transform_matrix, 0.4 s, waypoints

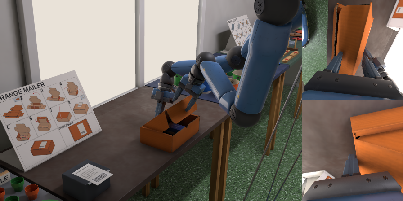R 621 -37 824, -1 42 -91, -100 -2 0, 0. L 489 -21 927, 44 1 -90, 90 2 44, 60. Base. Camera -215 1233 1513, 53 -76 -37, -82 -57 1
right matrix: 0.024 -1.000 -0.007 0.621 -0.907 -0.024 0.421 -0.037 -0.421 -0.004 -0.907 0.824; gripper: 0.000
left matrix: -0.020 0.899 0.437 0.489 1.000 0.018 0.008 -0.021 -0.001 0.437 -0.899 0.927; gripper: 0.060
base: 0.000 0.000 0.000

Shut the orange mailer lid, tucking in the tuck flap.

right matrix: 0.018 -1.000 -0.011 0.619 -0.907 -0.021 0.420 -0.037 -0.420 0.003 -0.907 0.822
left matrix: -0.021 0.892 0.452 0.487 1.000 0.018 0.010 -0.021 0.001 0.452 -0.892 0.905
